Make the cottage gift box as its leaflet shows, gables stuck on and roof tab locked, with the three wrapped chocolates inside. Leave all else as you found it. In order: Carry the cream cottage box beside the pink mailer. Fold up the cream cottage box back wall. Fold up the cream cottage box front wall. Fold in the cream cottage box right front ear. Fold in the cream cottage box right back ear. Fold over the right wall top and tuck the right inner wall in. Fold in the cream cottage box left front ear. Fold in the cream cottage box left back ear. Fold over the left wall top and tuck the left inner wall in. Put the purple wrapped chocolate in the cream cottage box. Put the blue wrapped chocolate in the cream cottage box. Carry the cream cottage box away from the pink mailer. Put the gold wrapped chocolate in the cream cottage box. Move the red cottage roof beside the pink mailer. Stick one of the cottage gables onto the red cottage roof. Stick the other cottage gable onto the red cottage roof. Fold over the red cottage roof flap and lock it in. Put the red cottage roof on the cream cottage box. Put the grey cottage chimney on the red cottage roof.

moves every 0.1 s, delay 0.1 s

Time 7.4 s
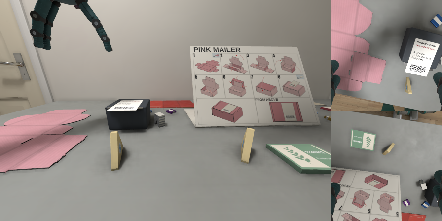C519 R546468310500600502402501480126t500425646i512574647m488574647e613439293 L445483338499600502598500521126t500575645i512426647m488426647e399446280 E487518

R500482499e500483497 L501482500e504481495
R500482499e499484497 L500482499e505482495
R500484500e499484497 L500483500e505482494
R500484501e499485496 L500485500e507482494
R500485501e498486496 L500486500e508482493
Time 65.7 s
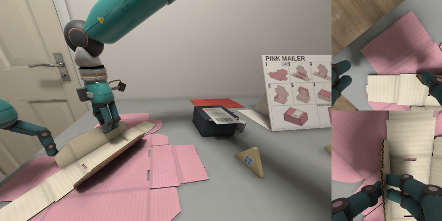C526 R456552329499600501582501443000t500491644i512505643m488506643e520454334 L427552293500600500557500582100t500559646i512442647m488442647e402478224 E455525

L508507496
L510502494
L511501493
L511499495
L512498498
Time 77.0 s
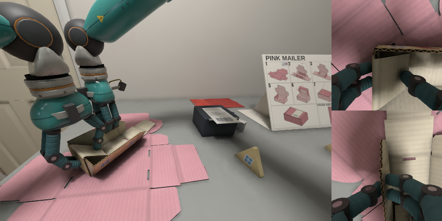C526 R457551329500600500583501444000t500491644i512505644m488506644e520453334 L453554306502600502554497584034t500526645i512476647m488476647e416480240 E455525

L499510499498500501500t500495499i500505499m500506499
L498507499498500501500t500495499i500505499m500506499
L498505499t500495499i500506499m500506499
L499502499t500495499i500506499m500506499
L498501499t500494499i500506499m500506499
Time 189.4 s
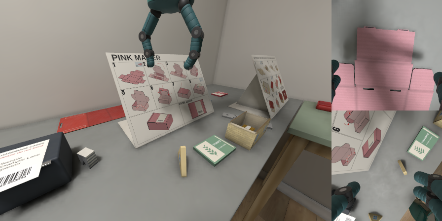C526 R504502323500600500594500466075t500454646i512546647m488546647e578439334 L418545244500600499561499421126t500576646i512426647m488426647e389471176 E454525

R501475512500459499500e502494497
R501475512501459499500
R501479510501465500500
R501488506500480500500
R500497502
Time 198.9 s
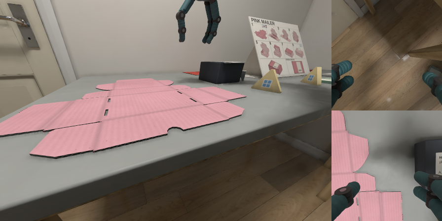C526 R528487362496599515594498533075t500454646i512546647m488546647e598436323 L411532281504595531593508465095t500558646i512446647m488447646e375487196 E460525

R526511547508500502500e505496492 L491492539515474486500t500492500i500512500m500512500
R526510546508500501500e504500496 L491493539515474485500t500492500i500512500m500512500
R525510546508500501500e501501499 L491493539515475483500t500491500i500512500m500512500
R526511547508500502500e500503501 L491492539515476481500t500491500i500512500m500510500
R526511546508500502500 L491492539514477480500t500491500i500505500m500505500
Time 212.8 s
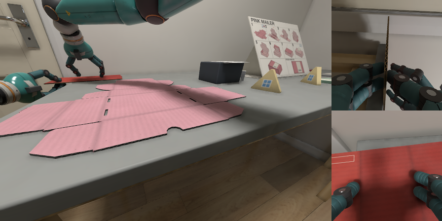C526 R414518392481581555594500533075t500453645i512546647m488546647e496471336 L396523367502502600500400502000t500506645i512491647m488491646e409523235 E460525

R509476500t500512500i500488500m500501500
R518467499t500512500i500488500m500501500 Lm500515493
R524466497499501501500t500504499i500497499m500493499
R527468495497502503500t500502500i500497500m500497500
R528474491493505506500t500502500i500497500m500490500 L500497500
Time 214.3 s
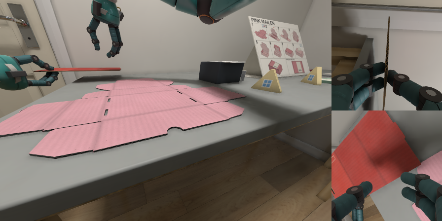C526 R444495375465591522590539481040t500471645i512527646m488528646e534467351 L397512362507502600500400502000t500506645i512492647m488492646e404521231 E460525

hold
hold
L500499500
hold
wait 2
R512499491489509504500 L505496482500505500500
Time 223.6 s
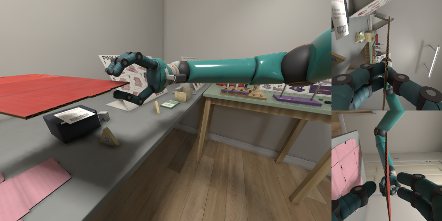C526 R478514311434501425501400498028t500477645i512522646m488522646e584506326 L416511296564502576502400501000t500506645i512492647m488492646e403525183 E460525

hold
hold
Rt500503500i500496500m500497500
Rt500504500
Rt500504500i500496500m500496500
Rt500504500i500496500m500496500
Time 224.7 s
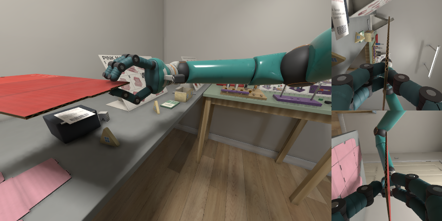C526 R477514310434501425501400498011t500486645i512513646m488515646e584506326 L416511296564502576502400501000t500506645i512492647m488492646e403525183 E460525

Rt500504500i500495500
Rt500504500i500495500m500496500
Rt500504500i500495500m500496500
Rt500504500i500495500
Rt500499500i500500499m500496500
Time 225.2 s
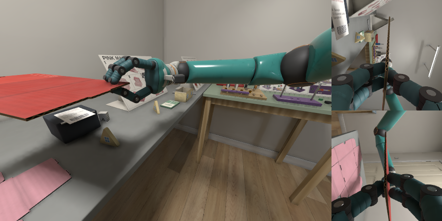C526 R477514310434501425501400498001t500491646i512508647m488509646e584506326 L416511296564502576502400501000t500506645i512492647m488492646e403525183 E460525

Rm500496500
Rt500502499i500498499m500501500
Rt500511496i500491498m500496498
Rt500519491i500485494m500490495
Rt500522488i500481491m500484492
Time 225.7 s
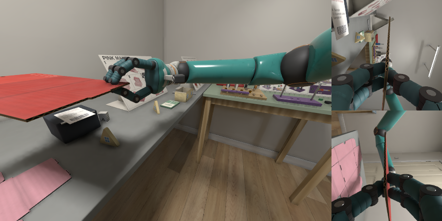C526 R477514310434501425501400498000t500492645i512507647m488508646e584506326 L416511296564502576502400501000t500506645i512492647m488492646e403525183 E460525

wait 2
Lt500489495i500509496m500509496
Lt500501500i500501500m500501500
Lt500502500i500499500m500499500
Lt500502500i500497500m500497500
Lt500503500i500496500m500496500
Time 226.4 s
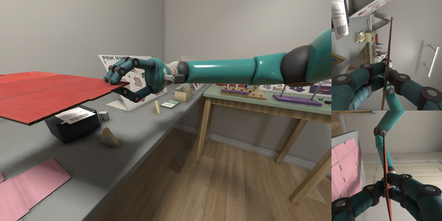C526 R477514310434501425501400498000t500492645i512506647m488507646e584506326 L416511296564502576502400501001t500508646i512491647m488490646e403525183 E460525

Lt500509500i500492500m500492500
Lt500517500i500485500m500484500
Lt500517499i500485499m500483500
Lm500488500
Lt500506500i500494500m500496500
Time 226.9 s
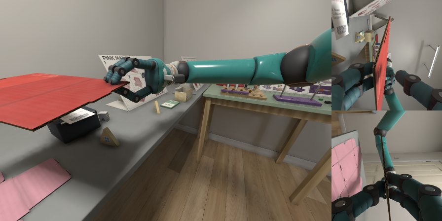C526 R477514310434501425501400498000t500492645i512506647m488507646e584506326 L416511296564502576502400501030t500524646i512478647m488476646e403525183 E460525

Lt500502500
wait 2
Rt500520489i500481490
L498500497
L493500492
L488500485
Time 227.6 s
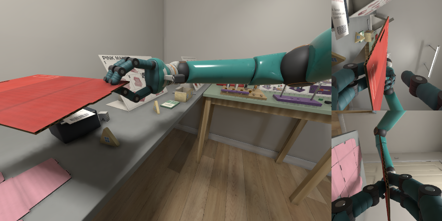C526 R477514310434501425501400498000t500493645i512506647m488507646e584506326 L416511296564502576502400501040t500529645i512472647m488471646e403525182 E460525

L484500479
L484501474
L486502470499500501500
R499505488500502500500 L491505465498499501500
R497515467500506500500 L498509461497499502500
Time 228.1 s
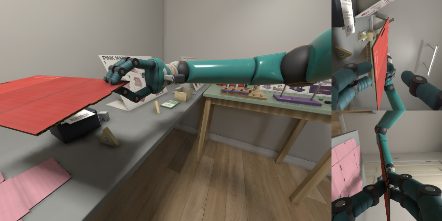C526 R477514310434501425501400498000t500493645i512506647m488507646e584506326 L408512284564503577502400502040t500529645i512472647m488471646e402523173 E460525

R496522453500508500500 L504512458496498503500
R496524449500509500500 L508513456496498503500
R495524449500509499500 L510514455496498503500
R494524450499509499500 L511514454495498503500
R494524455500508500500 L511515454495498503500
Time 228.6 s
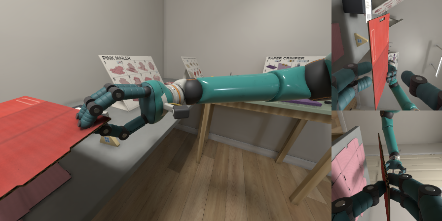C526 R474525287424501435500400498000t500493645i512506647m488507646e592514318 L409518261560512579507401509040t500529645i512472647m488471646e408521149 E460525

R494525461500506500500 L511515455496498502500
R494527470500505499500 L511515455496498502500
R495529479 L511515455496498503500
R495530486500501500500t500519490i500480489 L511515455496497503500
R495530490 L510515455496497503500
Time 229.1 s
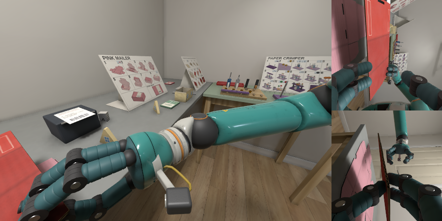C526 R471539268418501443499400499000t500493645i512506647m488507646e592525309 L415527235555522580512402518040t500529645i512472647m488471646e422515125 E460525

R496530492e495519482 L510515454496497503500
R496531493e495518482 L510514455496497502500
R497524495e495512487 L509511466497498502500
R498511498e498505494 L504505484
hold
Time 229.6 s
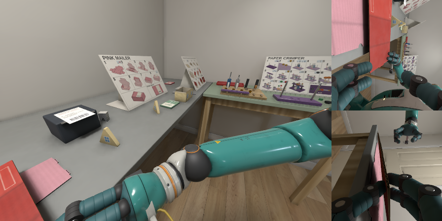C526 R468554264417501444500400499000t500492645i512506647m488507646e588535299 L419534211548531582516405526040t500529645i512472647m488471646e440508109 E460525

R500500500
hold
hold
E502500
E519500
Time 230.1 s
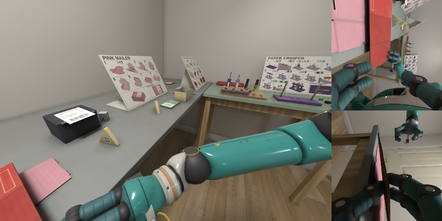C526 R468555263417501444499400499000t500492645i512506647m488507646e588535299 L420535211549531582516405526040t500529645i512472647m488471646e441508108 E460525

E548500
E581500
E606500
E616500
E607500
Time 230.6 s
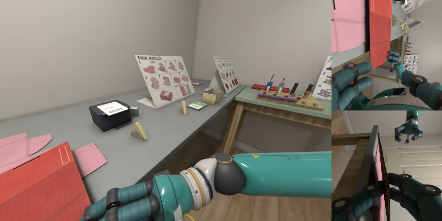C526 R478555271405501469499400499000t500492645i512506647m488507646e604535271 L417535234570531565523405521040t500529645i512472647m488471646e408508130 E476525

E581500
hold
Ri500479488
hold
hold
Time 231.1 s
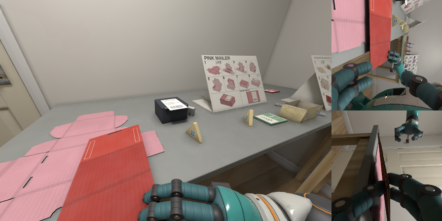C526 R496555277400501509499400500000t500492645i512506646m488507646e611535227 L425535267590531532529405510040t500529645i512472647m488471646e375508175 E500525

hold
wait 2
R500506500
R500512500
R500513500
R500511500
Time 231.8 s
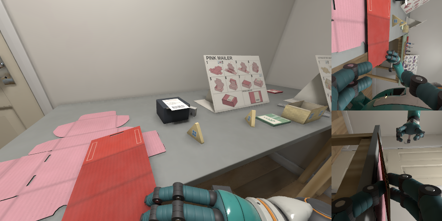C526 R496557277401501510499400500000t500492645i512506646m488507646e609536226 L425535268590531531529405510040t500529645i512472647m488471646e375508176 E500525

R500509501
R500507501
R500506500
R500505500
R500504500
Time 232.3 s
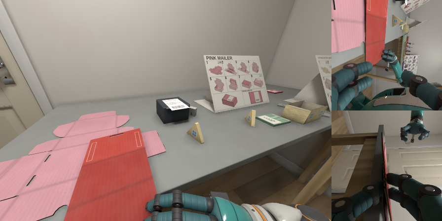C526 R496562277401501510499400500000t500492645i512506646m488507646e607538225 L425535268590531531529405510040t500529645i512472647m488471646e375508176 E500525

hold
R500500500
hold
Rt500514494i500484492m500489495
Rt500505498i500494497m500496498
Rt500499500i500501500m500501500
Rt500498500i500502500m500502500
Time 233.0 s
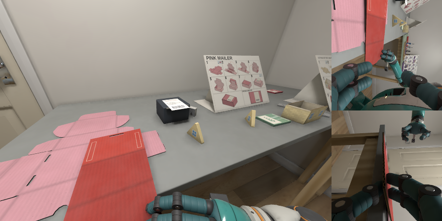C526 R496563277401501510499400500000t500491646i512506646m488507646e607538224 L425535268590531531529405510040t500529645i512472647m488471646e375508176 E500525

Rt500497500i500503500m500503500
Rt500497499i500503499m500505500
Rt500488499i500513499m500512500
Rt500490500i500512500
hold
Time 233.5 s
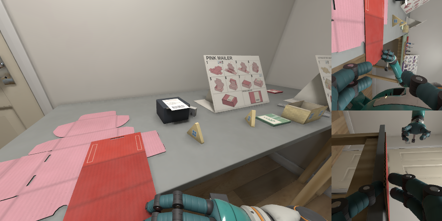C526 R496563277401501510499400500010t500485645i512512646m488513646e607538224 L425535268590531531529405510040t500529645i512472647m488471646e375508176 E500525

Rm500503501
hold
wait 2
R502500500
R503500500
hold
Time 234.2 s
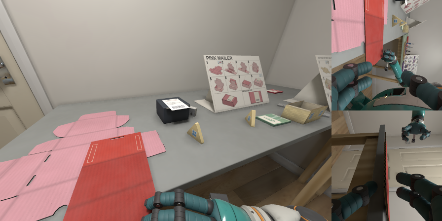C526 R496563277401501510499400500025t500478645i512521646m488521647e607538224 L425535268590531531529405510040t500529645i512472647m488471646e375508176 E500525

hold
hold
R508500499t500493500i500507500m500507500
R516500499
R522498498500500499500t500494500
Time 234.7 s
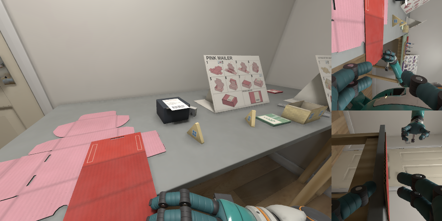C526 R499563277401501510499400500032t500475646i512524646m488524647e608538224 L425535268590531531529405510040t500529645i512472647m488471646e375508176 E500525

R524494499501500497500
R522485503502500494500
R519476507503500490500
R514467513505499485500
R509463518506498481500e530437550
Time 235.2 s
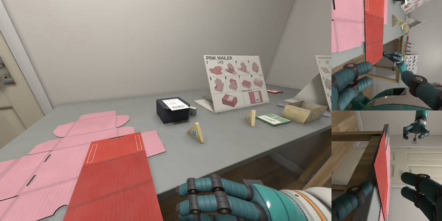C526 R511555278401514510486401496040t500471646i512528646m488528647e620527225 L425535268590531531529405510040t500529645i512472647m488471646e375508176 E500525

R507468524506497478500e520431557
R507477528506497477500e507434554
R508486532506496476500e497445548
R508492535507495475500e489456542
R509497538506495474500
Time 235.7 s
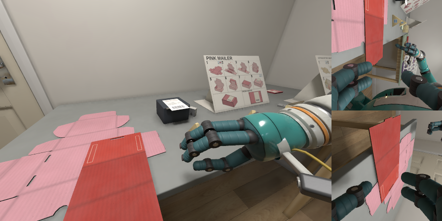C526 R516543293415552508447417483040t500471646i512528646m488528647e628493252 L425535268590531531529405510040t500529645i512472647m488471646e375508176 E500525

R509496538505494475500
R508498537504493475500
R507498537505492474500
R507498536504492474500
R507498535503492475500
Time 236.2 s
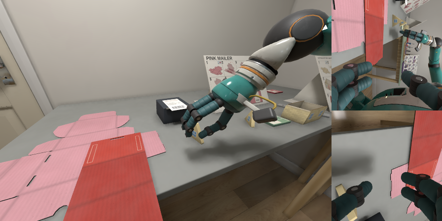C526 R521543313448585505418452467040t500471646i512528646m488528647e617480272 L425535268590531531529405510040t500529645i512472647m488471646e375509176 E500525

R507499532502491475500
R506499529501491475500
R504499525500491475500
R503499521499491477500
R502499512499494485500
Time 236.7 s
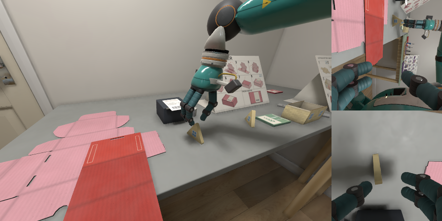C526 R526543329491600501413493452040t500471646i512528646m488528647e595472288 L425535268590531531529405510040t500529645i512472647m488471646e375508176 E500525

hold
hold
hold
R501511500
R503521500500499501500
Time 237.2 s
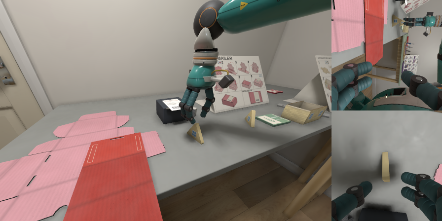C526 R527543331500600500414500449040t500471646i512528646m488528647e588470291 L425535268590531531529405510040t500529645i512472647m488471646e375509176 E500525

R503526499
R501523500501499500500 L500500500
R500520500
R500514501
R500508500
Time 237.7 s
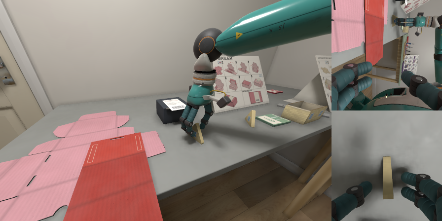C526 R528555331500600500415500447040t500471646i512528646m488528647e587476291 L425535268590531531529405510040t500529645i512472647m488471646e375509176 E500525

hold
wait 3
Rt500504500i500496500m500495500
Rt500505500m500494500
Rt500505500i500496500m500494500
Rt500505500i500496500m500494500
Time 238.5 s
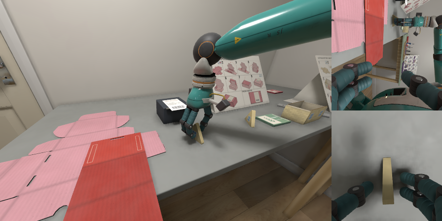C526 R528557331500600500415500447034t500474646i512525646m488524647e587478291 L425535268590531531529405510040t500529645i512472647m488471646e375509176 E500525

Rt500505500i500496500m500494500
Rt500505500i500496500m500494500
Rt500505500i500496500m500494500
Rt500505500i500496500m500494499
Rt500505500i500496500m500494499
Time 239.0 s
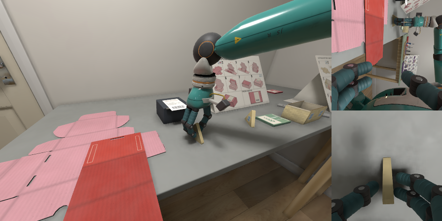C526 R528557331500600500415500447020t500481646i512520646m488516647e587478291 L425535268590531531529405510040t500529645i512472647m488471646e375509176 E500525

Rt500505500i500496500m500494500
Rt500505500i500496500
Rt500500499i500496500m500501500
Rt500499499i500495500
Rt500505498i500498499m500495498
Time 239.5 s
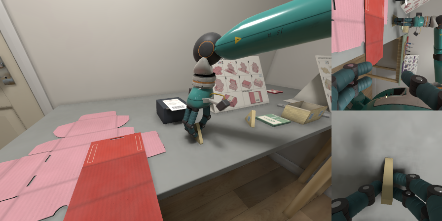C526 R528557331500600501415500447010t500486646i512515647m488511647e587478291 L425535268590531531529405510040t500529645i512472647m488471646e375509176 E500525

Rt500512496i500495498m500490497
Rt500517493i500492496m500487495
Ri500490496m500487495
hold
hold
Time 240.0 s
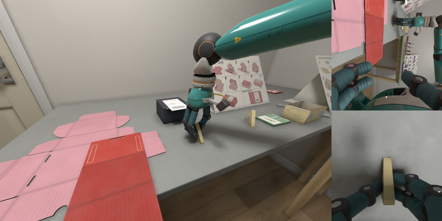C526 R528557331500600501415500447007t500488645i512513646m488511647e587478291 L425535268590531531529405510040t500529645i512472647m488471646e375509176 E500525

Rt500514494 E509500
Rm500486494 E532500
E564500
E588500
E595500
E579500
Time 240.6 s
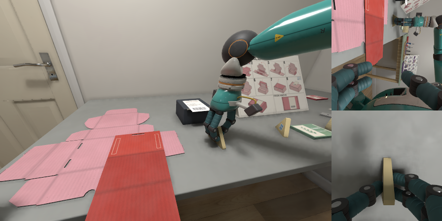C526 R548557323500600501406500467007t500488645i512513646m488511647e598478271 L434535283594531511531405503040t500529645i512472647m488471646e366509204 E512525

E549500
hold
hold
hold
hold
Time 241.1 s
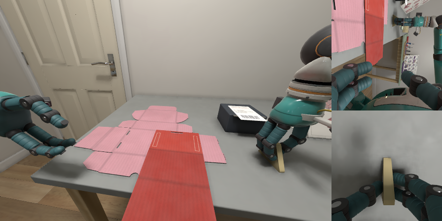C526 R571557306500600501400500494007t500488645i512513646m488511647e605478243 L451535299594531485530405495040t500529645i512472647m488471646e363509242 E528525

hold
hold
R500492500
R499482500
R498474500
R495473500
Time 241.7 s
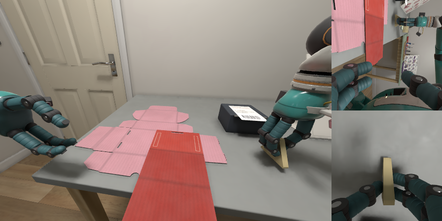C526 R571551306500600501400500494007t500488645i512513646m488511647e605476242 L451535299594531485530405495040t500529645i512472647m488471646e363509242 E528525

R487475504500501500500e496484506
R478481506500502500500
R467490509500503500500
R459496512500503500500
R454501513499504500500
